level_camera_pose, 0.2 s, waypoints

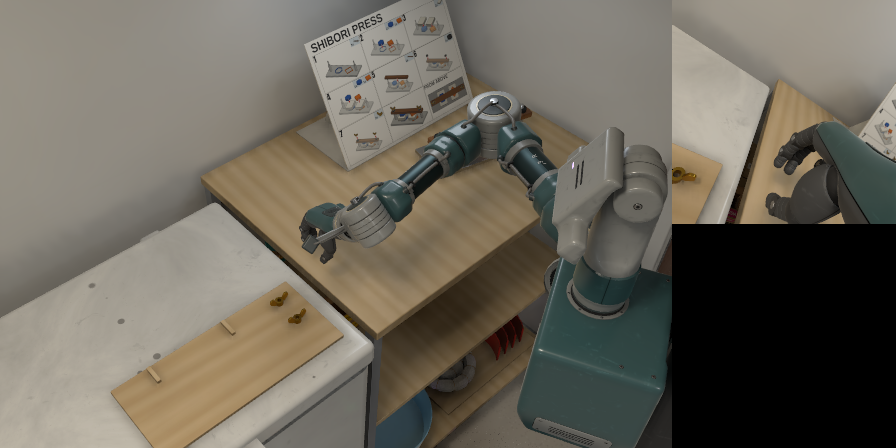R -33 1097 1038, -11 99 11, -53 -15 83, 28, tips 15 25 124, 24 68 125, 7 68 125, -10 40 66, -22 39 60. Base. Camera 1179, 0 70 71, 100 0 0
R492774509489599511447485583028t500500500i500500500m500500500r500500500l500500500 B500500500

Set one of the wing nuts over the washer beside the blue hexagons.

R475781493498600501436498577028l501500500
